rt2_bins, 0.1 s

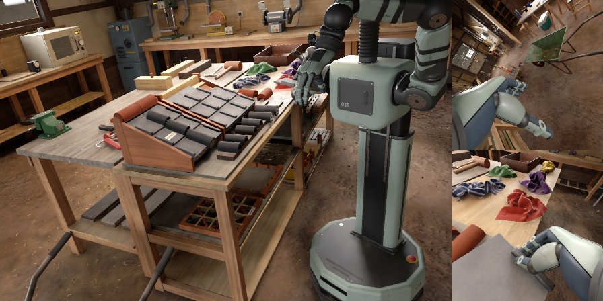R -302 -653 935, 42 -46 -78, -89 -36 -27, 7, tips 14 25 104, 18 45 106, 4 44 105, -12 40 103. L 517 117 1209, 0 0 -100, -100 0 0, 81, tips 13 10 103, 18 -89 104, 3 -89 105, -11 -90 102. Base. Camera 1214 681 1516, -52 -73 -44, -77 63 -14

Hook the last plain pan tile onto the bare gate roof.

0 143 116 134 125 128 126 255 128 128 128 128 128 128 128 128 128 128 128 128 128 128 128 128 128 128 0 128 128 128 128 128 128 128 128 128 128 128 128 128 128 128
